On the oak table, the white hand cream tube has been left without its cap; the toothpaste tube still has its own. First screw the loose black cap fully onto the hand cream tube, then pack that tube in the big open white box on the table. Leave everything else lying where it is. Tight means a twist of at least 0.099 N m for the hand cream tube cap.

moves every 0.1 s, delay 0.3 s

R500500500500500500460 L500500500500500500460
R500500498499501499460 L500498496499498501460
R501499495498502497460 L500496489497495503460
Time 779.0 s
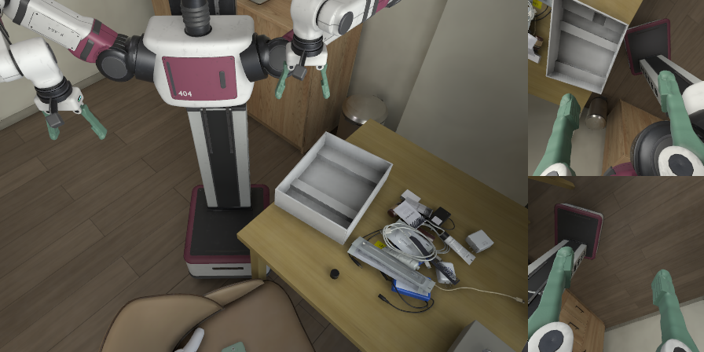C552 R387663409500600500400500498100e350595454 L522648430500600500400500497100e569600467

R502499488496505492500 L500491476493488507500
R504498480494509487460 L501486461490480512500
R505498474494512483460 L505481449488474516460
R505498470494514480460 L510477441488469519460
R507499470495514479465 L517476439489465522460
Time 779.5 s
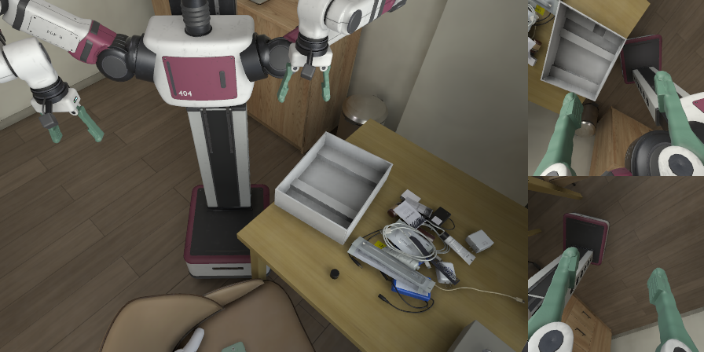C552 R388662405509599495400509504085e347599454 L523645423492599492402491484089e571602465

R507499471496514478500e483549488 L523477441490464523464
R509499471498514477500e485567480 L529480444493464524500e511529479
R511500471500513477500 L534484445495464525500e508525481
R512502471503512477500 L539489446497464526500e504514493
R514503472505511476500 L545495450499464526500e504516492
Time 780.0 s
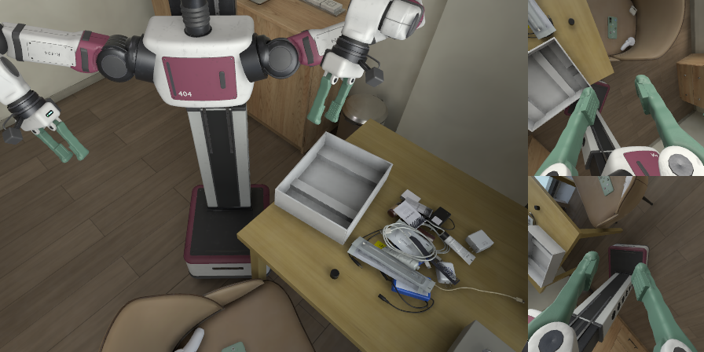C552 R391662390544588480416548526040e336622450 L532633392469587461439451438044e577613457

R517503474506510476500 L549501456501464526500e505524486
R521504475507508477500 L550508460502465526500
R524505475509507477500 L551516463504466526500
R527505476511506477500 L552523467505467526500
R531506478513504478500 L552530471507467526500
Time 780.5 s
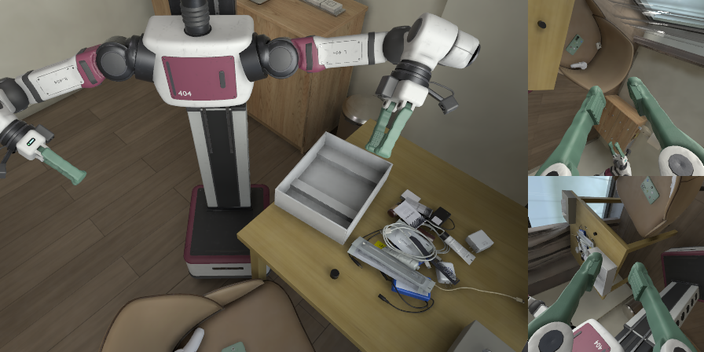C552 R399663374573563475452575547036e337655437 L555630366464569437518439423031e581626449

R535505480514502478500 L551538476508467526500
R540504482515500479500 L548544482509468525500
R544503485517499480500 L546549487510469524500
R549501489518497480500 L541553491510471523500
R552499492518494481500 L535556496510472521500
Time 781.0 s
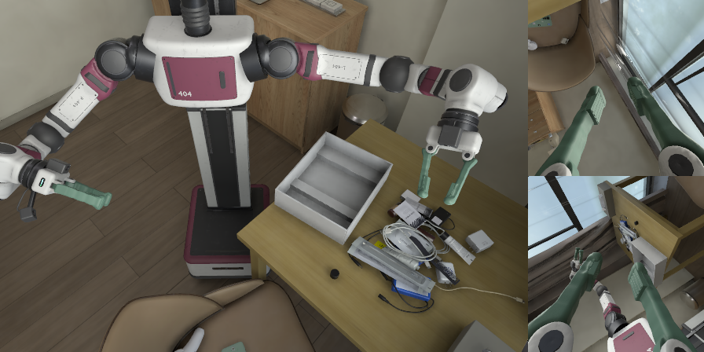C552 R416666362593532481489573568036e354679423 L583647350474562426583475450031e581640441

R552497495517493484500 L530559501511473520500
R549496499516493487500 L526561505512474520500
R539496502513494490500 L521562508512474519500
R524496502508496494500 L516561511512476517500
R511498501503498497500 L511557514512479515500
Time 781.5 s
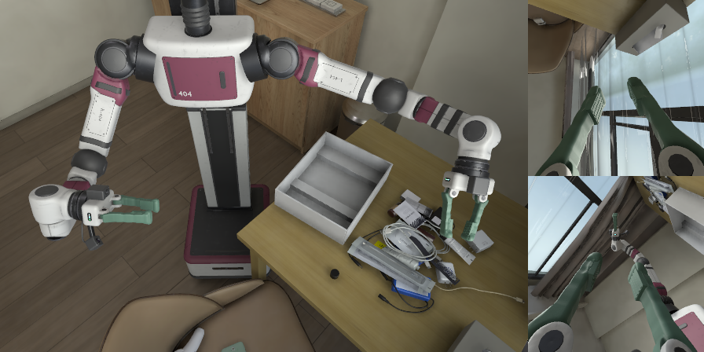C552 R444666357600503496502546589036e381692412 L603677348485568428598521499031e578652435

R503499501501499499500 L506552514511481512500
L503540512509485509500
L502526509506490506500
L501513505503495503500
hold
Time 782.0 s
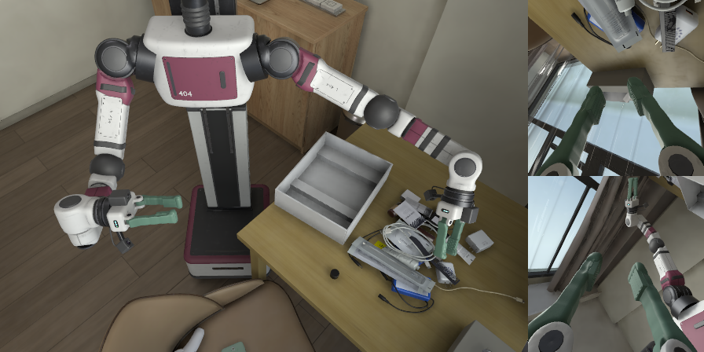C552 R454664358600495502500536593036e393694409 L609709354490579439579543543031e574662431

R499500500
hold
hold
hold
R500501500 L500501500
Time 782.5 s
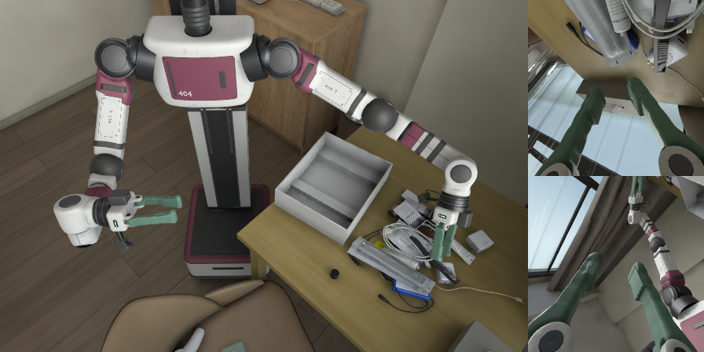C552 R454664358600495502500536593036e393694409 L610714356491580441574545550031e573664430

R500505500e500506500 L500505500e500506500
R500514500e500514500 L499513500e500514500
R500521500e500520501 L500521500e500520499
R500524500e500522502 L500525499e499522498
R500524500e500522501 L500524499e499522498
R500521500e500521500 L500520500e500521500
R500514500e499518498 L500513501e502518503
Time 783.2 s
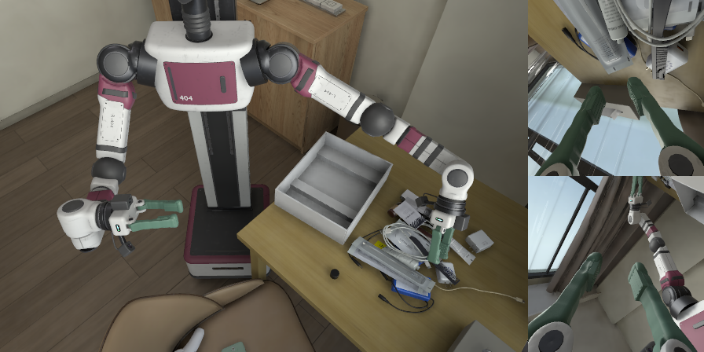C552 R454670358600495502500536593036e393700409 L610720356491581441574545550031e573669430

L500505501
hold
hold
R499501501
hold
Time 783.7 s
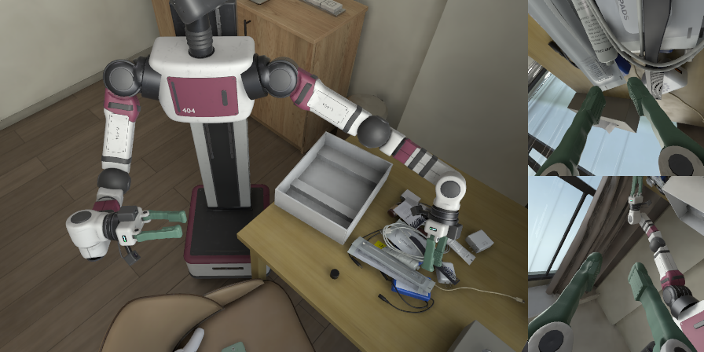C552 R454679358600495502500536593036e393709409 L610729356491581441574545550031e573679430

L499502500500500500488
L496505501500500501500
L494508503501500502500
L493510502
L493510501500500501500
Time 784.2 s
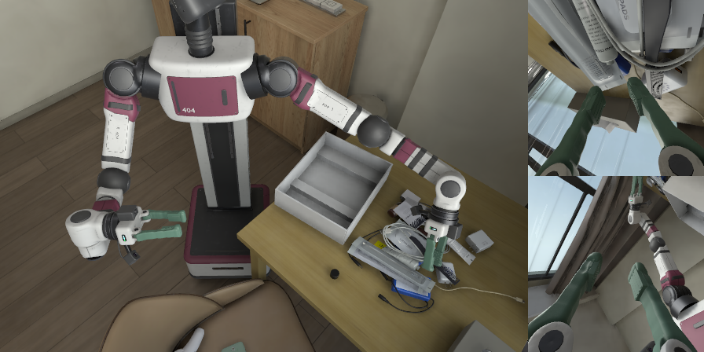C552 R454679358600495502500536593036e393709409 L610729356491580441574545550031e573679430

L495509500
L496508498
L497507498
R500500500 L497505499
hold
